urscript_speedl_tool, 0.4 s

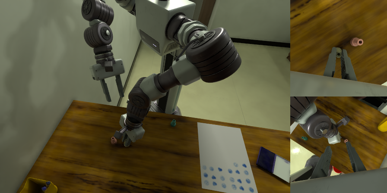R -104 445 367, 21 83 -51, -82 -14 -56, 42. L -77 651 281, -27 94 -20, -59 0 80, 14. Camera 671, 1 76 65, 100 -2 0

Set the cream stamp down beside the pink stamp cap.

speedl(in_tool([0.000, 0.000, 0.000, 0.00, 0.00, 0.00]), a=5) # right
rq_move(151) # right
speedl(in_tool([-0.001, 0.003, 0.002, 0.00, 0.00, 0.00]), a=5) # left
rq_move(171) # left
